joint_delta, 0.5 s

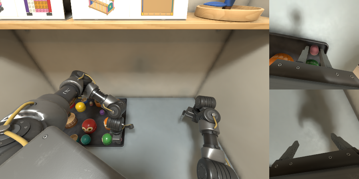R joints 37 -10 -9 70 -6 -109 19, 612 -117 102, 0 0 -100, 0 -100 0, 110. L joints 69 41 -115 123 -64 -33 105, 324 265 25, 0 0 -100, -89 -45 0, 36. Torso joints 795. Base. Head 29 43. Camera 123 40 737, 64 35 -68, 48 -88 0

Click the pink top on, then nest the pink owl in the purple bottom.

L500500500500500500499464 B500500500
